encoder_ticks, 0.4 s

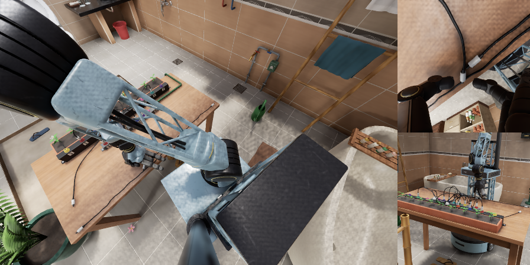R joints -54 35 -20 132 -134 -32 -59, 376 295 27, -23 7 -97, -61 -79 9, 36, tips 0 -31 158, 30 125 157, 0 28 160, -30 125 157. Torso joints 497. Base. Camera -8 163 830, 39 -30 -87, -61 -79 0
1437,2446,1820,3551,526,1686,1382,36,0,-31,158,30,125,157,0,28,160,-30,125,157,497,0,0,2048

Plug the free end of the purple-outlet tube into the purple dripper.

1451,2474,1839,3534,546,1700,1360,26,0,-26,158,30,125,157,0,23,160,-30,125,157,497,0,0,2048
